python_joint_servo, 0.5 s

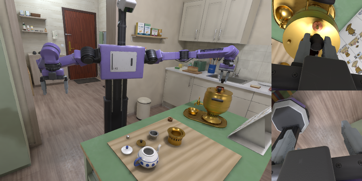R joints 142 115 55 132 -35 -148 83, 320 -430 284, 0 0 -100, 0 -100 0, 94. L joints 133 84 57 55 -48 -126 144, 388 724 328, 0 0 -100, 77 64 -1, 27. Torso joints 836. Base. Camera 1149 -284 578, -88 34 -34, 34 94 6
right.servo_j([2.471, 1.999, 0.965, 2.296, -0.612, -2.590, 1.444])
right.gripper.move(0.094)
left.servo_j([2.327, 1.472, 0.993, 0.965, -0.841, -2.194, 2.512])
left.gripper.move(0.027)
torso.move(0.836)
base.move(0.000, 0.000, 0.000)

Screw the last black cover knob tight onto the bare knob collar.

left.servo_j([2.300, 1.485, 0.973, 0.963, -0.873, -2.119, 2.460])
left.gripper.move(0.000)
